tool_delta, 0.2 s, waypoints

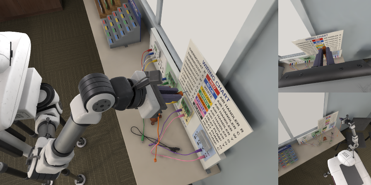R 96 450 271, 82 50 28, 33 0 -94, 11. Base. Camera 1850, 0 85 53, 100 0 0

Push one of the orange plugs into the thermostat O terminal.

R500500500500500500489 B500500500
